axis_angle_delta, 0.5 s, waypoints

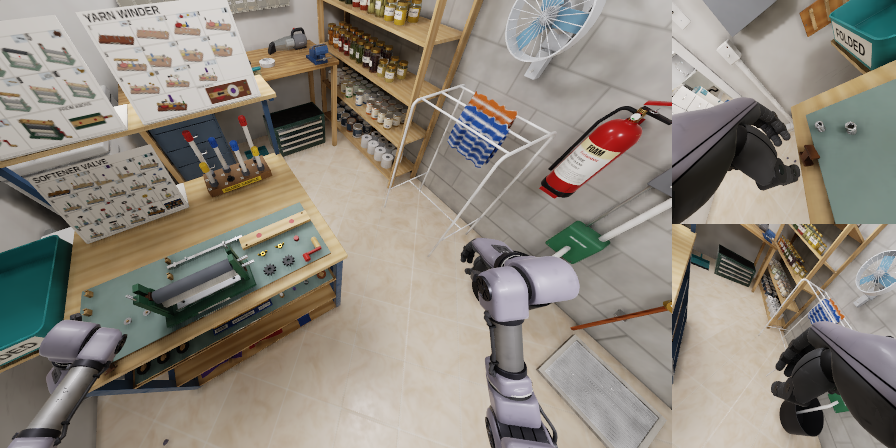R 490 -356 291, 5 -2 -100, 99 -14 5, 16, tips 15 31 124, 22 63 125, 5 62 125, -11 40 66, -27 38 59. L 257 698 84, 5 2 -100, 70 -71 2, 38, tips 15 -21 124, 23 -74 125, 5 -73 125, -11 -40 66, -27 -38 60. Base. Head 0 55. Camera 232 0 852, 57 0 -82, 0 -100 0

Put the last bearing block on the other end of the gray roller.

right position: 0.0 0.0 0.0; thumb: 0.0 0.0 0.0; index: 0.0 0.0 0.0; middle: 0.0 0.1 0.1; ring: 0.0 0.0 0.0; little: 0.0 0.0 0.0
left position: 0.7 1.5 -5.5; rotation: 0.99 -0.11 0.01 3.4; gripper: 3.8; thumb: 0.0 0.0 0.0; index: 0.0 0.0 0.0; middle: 0.0 0.0 0.0; ring: 0.0 0.0 0.0; little: 0.0 0.0 0.0
base: 0.0 0.0 0.0
